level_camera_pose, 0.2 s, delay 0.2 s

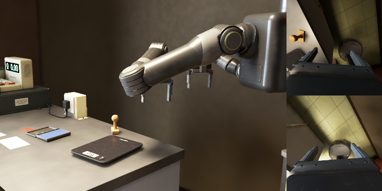R 306 284 1642, 0 100 0, 96 0 28, 110. L 61 289 1316, -2 100 1, 94 2 34, 110. Camera 1318, 0 20 98, 100 -1 0
R577571661500600500596500528110 L515572579498600501594502534110

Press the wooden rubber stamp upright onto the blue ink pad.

L508573577490599504581506558065
